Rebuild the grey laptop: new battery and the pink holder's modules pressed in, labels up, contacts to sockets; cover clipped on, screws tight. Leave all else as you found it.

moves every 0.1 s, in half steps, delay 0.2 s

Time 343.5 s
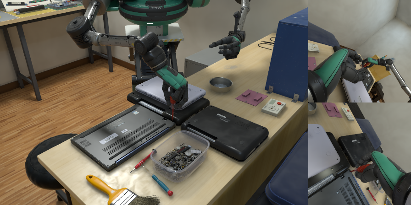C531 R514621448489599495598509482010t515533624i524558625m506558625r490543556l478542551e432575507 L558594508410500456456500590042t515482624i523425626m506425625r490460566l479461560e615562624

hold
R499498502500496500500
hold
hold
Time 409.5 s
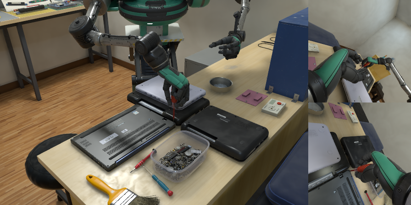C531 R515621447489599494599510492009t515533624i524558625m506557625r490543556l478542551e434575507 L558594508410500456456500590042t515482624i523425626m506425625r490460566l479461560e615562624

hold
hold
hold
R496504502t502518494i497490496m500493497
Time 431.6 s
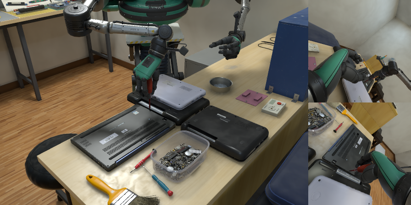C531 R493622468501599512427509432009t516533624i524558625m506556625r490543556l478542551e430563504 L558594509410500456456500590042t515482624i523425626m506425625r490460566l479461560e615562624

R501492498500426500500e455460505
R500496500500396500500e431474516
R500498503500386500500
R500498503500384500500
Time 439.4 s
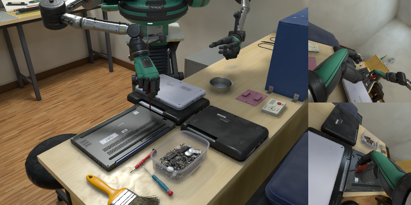C531 R493623468490599505540509409009t515533624i524558625m506556624r490543556l478542551e407560512 L558594509410500456456500590042t515482624i523425626m506425625r490460566l479461560e615562624

R498504499502592501500
R500504500500584503500
R499504502499568502500
R499504502499552502500t503516495
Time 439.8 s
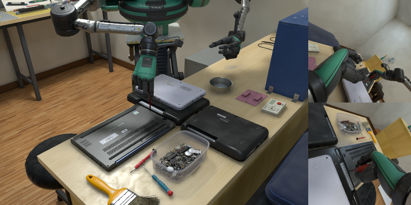C531 R493623468496599511476510403009t515533624i524558625m506556624r490543556l478542551e418565507 L558594509410500456456500590042t515482624i523425626m506425625r490460566l479461560e615562624

R499504502500530500500
R500504500502512501500
hold
hold
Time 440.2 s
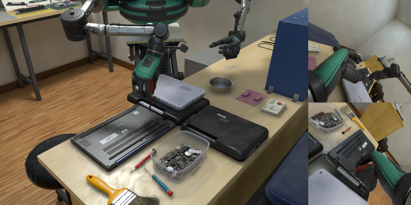C531 R493623468500599511442509419009t516533624i524558625m506556624r490543556l478542551e426568506 L558594509410500456456500590042t515482624i523425626m506425625r490460566l479461560e615562624

R499496502500500500500
R499488502500492500500
R500490500500456500500e468478502
R500494500500416500500e440472511
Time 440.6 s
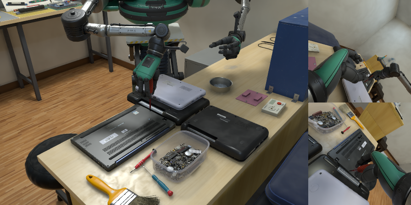C531 R493622468499599512441509420009t516533624i524558625m506556624r490543556l478542551e426568506 L558595509410500456456500590042t515482624i523425626m506425625r490460566l479461560e615562624

R502498501501394498500
R502498501501390498500e423476528
R502498501498390499500
R500498503500390497500
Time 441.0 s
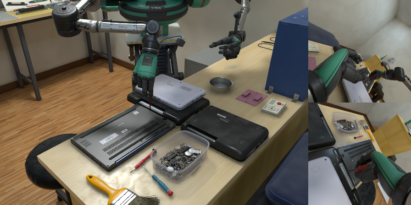C531 R493621468493599511487510401009t516533624i524558625m506556624r490543556l478542551e416564508 L558594508410500456456500590042t515482624i523425626m506425625r490460566l479461560e615562624

R500498503501390498500e450480527
R502498501500394497500
R500498500500398497500e484476507
R500498500500402497500
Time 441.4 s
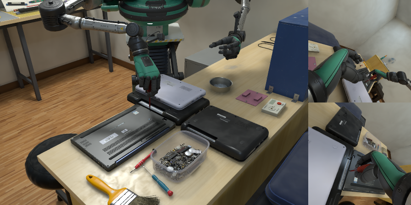C531 R493621468487599504561511422009t516533624i524558625m506556624r490543556l478542551e404560514 L558594509410500456456500590042t515482624i523425626m506425625r490460566l479461560e615562624

R500496500500402497500
R500498500501400498500
R500498500501398498500
R500498500501394498500e552512470
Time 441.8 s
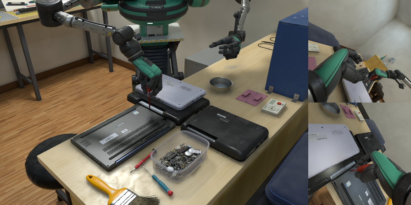C531 R493621468489599494598510482009t516533624i524558625m506556624r490543556l478542551e403557514 L558595509410500456456500590042t515482624i523425626m506425625r490460566l479461560e615562624

R500498500500392500500
R500496500500390500500
R499498502502390501500e583500467
R499500502502390501500e586488469
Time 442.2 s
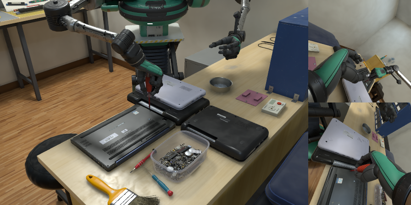C531 R493621468496599488583510554009t516533624i524558625m506556624r490543556l478542551e413560509 L558595508410500456456500590042t515482624i523425626m506425625r490460566l479461560e615562624

R500500500500390503500
R498500499499390502500e579482482
R497500500500410503500
R497498500500452503500
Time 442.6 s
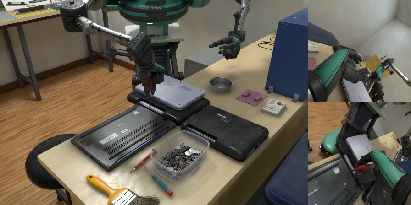C531 R493621468506599489519510598009t516533624i524558625m506556624r490543556l478542551e429559503 L558594508410500456456500590042t515482624i523425626m506425625r490460566l479461560e615562624

hold
R498500499499498502500
R500500500
R500500500
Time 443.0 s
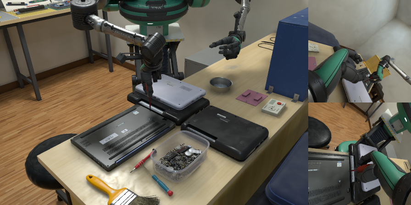C531 R493621468509599492478509597009t516533624i524558625m506556624r490543556l478542551e437557501 L558595508410500456456500590042t515482624i523425626m506425625r490460566l479461560e615562624

R500506500
R500508500
hold
hold
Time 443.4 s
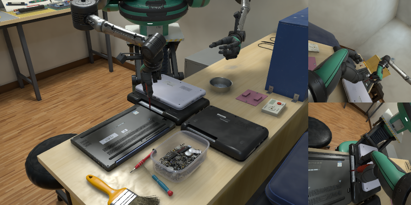C531 R493622468509599492478510597009t516533624i524558625m506556624r490543556l478542551e437558501 L558595508410500456456500590042t515482624i523425626m506425625r490460566l479461560e615562624

R500502500500506500500
R503502500500522500500
R503502500500538500500
R501502498500552500500
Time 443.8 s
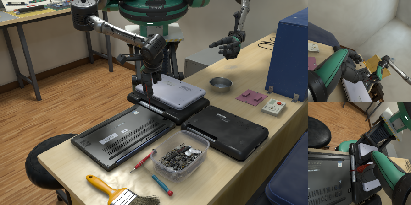C531 R493623468508599492481510598009t516533624i524558625m506556624r490543556l478542551e437558501 L558595509410500456456500590042t515482624i523425626m506425625r490460566l479461560e615562624

R500504500500568500500
R500504500500586500500
R501504498500598500500
R500504500498602499500
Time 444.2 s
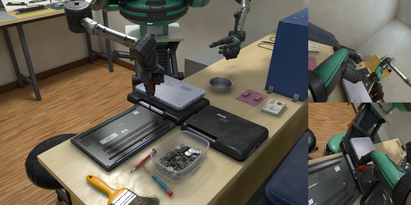C531 R494623468504599489523510597009t516533624i524558625m506556624r490543556l478542551e431560502 L558595509410500456456500590042t515482624i523425626m506425625r490460566l479461560e615562624

R498504499498604499500t502517494m500497499
R498504499501602498500
R498504499501598498500
R498504499501594498500
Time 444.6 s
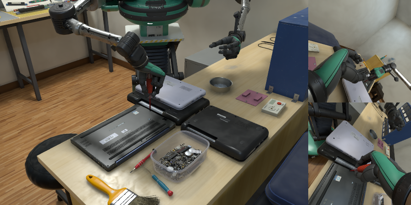C531 R494623468495599488582511556009t516533624i524558625m506556624r490543556l478542551e416562508 L558594509410500456456500590042t515482624i523425626m506425625r490460566l479461560e615562624

R497506500500588500500
R499506502500582500500
R499506502500574500500
R499506502500564500500
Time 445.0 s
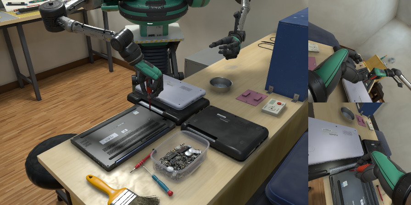C531 R493623467489599494599511494009t516533624i524558625m506556624r490543556l478542551e405562513 L558594509410500456456500590042t515482624i523425626m506425625r490460566l479461560e615562624

R499504502500546500500
R499504502500522500500
R499506502500506500500
hold
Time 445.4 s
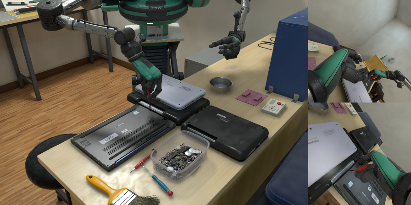C531 R493623468488599498589510456009t516533624i524558625m506556624r490543556l478542551e402561515 L558595509410500456456500590042t515482624i523425626m506425625r490460566l479461560e615562624

hold
R499504502500506500500
R499506502500520500500
R500506500502534501500
R500506500502548501500
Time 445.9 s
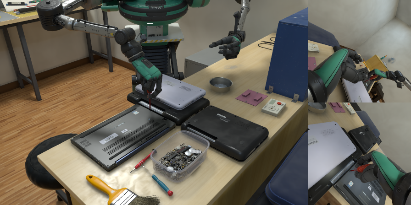C531 R493623468488599498588509454009t516533624i524558625m506556624r490543556l478542551e402561515 L558594509410500456456500590042t515482624i523425626m506425625r490460566l479461560e615562624

R499506502502558501500
R499506502500568500500
R497506500500576500500
R497504500502582501500
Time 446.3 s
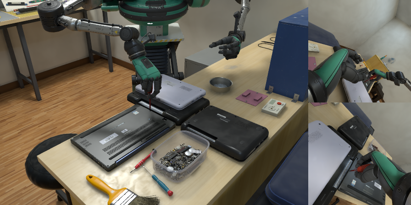C531 R493623468488599502569510428009t516533624i524558625m506556624r490543556l478542551e403562515 L558594509410500456456500590042t515482624i523425626m506425625r490460566l479461560e615562624

R497504500502588501500
R499506502500594503500
R499506502500594503500
R499504502500588503500
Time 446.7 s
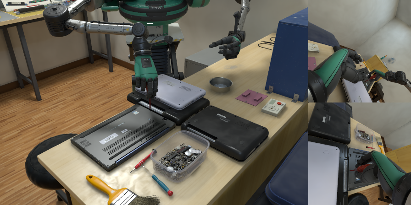C531 R493623468492599509518510402009t516533624i524558625m506556625r490543556l478542551e410566512 L558594509410500456456500590042t515482624i523425626m506425625r490460566l479461560e615562624

R499504502499576502500
R499504502500562500500
R499506502502544501500
R499506502502522501500t501516495
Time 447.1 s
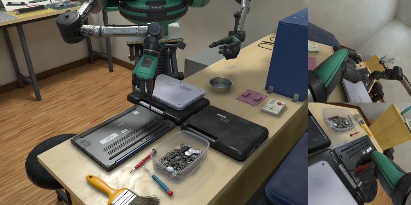C531 R493623468498599511457510410009t516533624i524558625m506556625r490543556l478542551e422572508 L558595509410500456456500590042t515482624i523425626m506425625r490460566l479461560e615562624

hold
hold
R500496500e501488496
R500488500502492501500e495474491
